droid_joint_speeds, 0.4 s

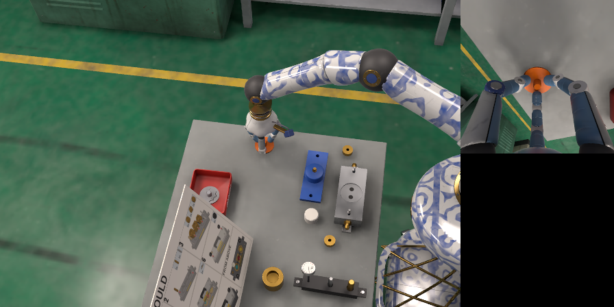R joints 26 70 24 59 -28 57 -38, 644 -157 20, -1 0 -100, 80 60 -1, 26, tips 0 -21 147, 18 11 146, -18 10 146. Torso joints 581. Base. Camera 417 793 1558, 17 -50 -85, -98 -19 -9

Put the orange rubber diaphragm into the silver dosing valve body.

[0.00, 0.00, 0.00, 0.00, 0.00, 0.00, 0.00, 0.88, 0.000, 0.013, -0.001, -0.011, -0.005, 0.000, 0.010, -0.006, 0.000, 0.000, 0.000, 0.000, 0.000]
